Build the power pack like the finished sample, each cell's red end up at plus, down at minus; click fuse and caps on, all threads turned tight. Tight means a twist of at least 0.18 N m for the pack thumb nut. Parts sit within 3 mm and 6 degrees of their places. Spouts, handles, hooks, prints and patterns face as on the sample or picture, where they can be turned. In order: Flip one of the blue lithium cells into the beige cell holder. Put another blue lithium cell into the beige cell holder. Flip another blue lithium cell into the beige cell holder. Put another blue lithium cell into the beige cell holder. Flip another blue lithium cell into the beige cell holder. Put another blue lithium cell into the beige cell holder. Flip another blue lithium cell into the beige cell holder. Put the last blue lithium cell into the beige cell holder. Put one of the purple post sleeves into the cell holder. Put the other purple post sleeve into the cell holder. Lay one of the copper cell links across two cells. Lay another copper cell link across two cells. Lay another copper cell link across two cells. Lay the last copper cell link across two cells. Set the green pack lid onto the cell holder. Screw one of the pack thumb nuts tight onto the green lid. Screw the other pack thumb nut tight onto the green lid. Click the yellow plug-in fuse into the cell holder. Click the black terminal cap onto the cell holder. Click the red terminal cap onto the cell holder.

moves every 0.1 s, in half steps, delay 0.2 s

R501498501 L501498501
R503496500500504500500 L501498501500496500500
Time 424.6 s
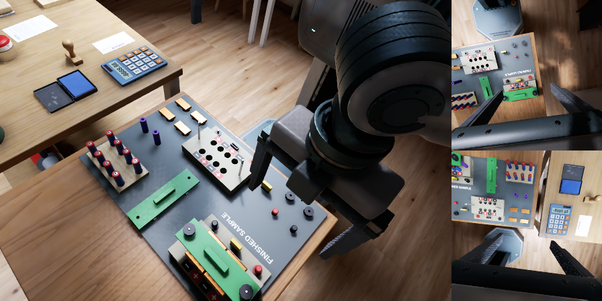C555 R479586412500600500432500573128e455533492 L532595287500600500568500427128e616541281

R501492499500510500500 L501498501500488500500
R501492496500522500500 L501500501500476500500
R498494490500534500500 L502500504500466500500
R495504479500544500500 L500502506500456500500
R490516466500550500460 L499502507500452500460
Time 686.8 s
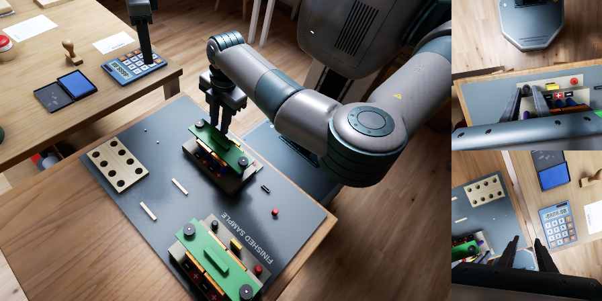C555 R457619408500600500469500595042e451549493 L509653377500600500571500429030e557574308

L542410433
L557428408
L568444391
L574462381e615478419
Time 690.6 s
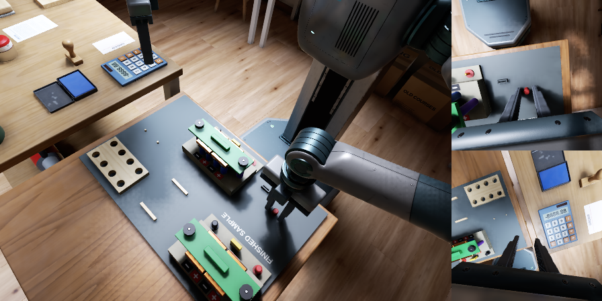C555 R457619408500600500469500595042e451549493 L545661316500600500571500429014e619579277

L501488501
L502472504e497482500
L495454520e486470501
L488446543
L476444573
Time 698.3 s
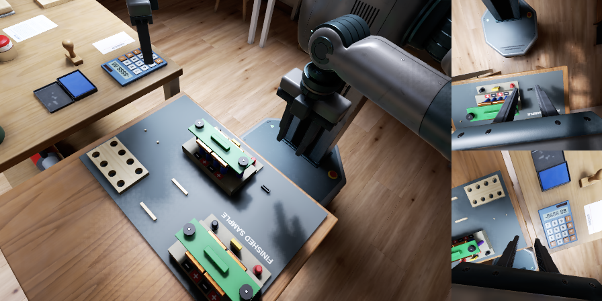C555 R457619408500600500469500595042e451549493 L549626343500600500571500429045e606557280

hold
hold
hold
hold
hold
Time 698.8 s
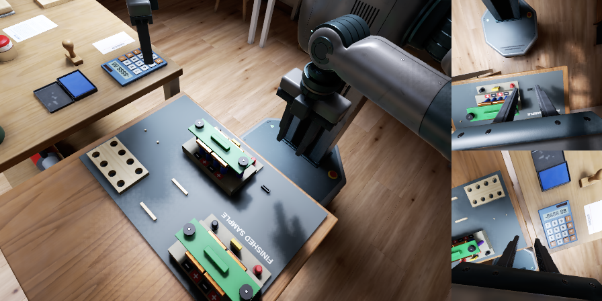C555 R457619408500600500469500595042e451549493 L549626343500600500571500429045e606557280

done
